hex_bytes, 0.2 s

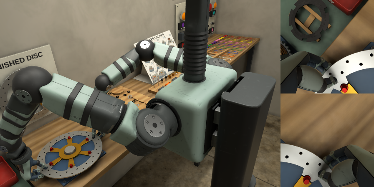R -254 625 746, -51 71 -49, 53 71 47, 4, tips 12 32 103, 21 50 105, 4 48 105, -9 36 46. L -420 625 570, 48 69 54, 41 -72 56, 4, tips 12 -32 104, 22 -49 105, 5 -48 105, -8 -36 47. Base. Camera 1511, -4 49 87, 100 8 0

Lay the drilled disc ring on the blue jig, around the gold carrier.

7FF8028027FB7F980AF277FA7D380D80482380F80882F81A800800800800800800800800800F137F383480D80D7DA8068077D3813800800800800800800
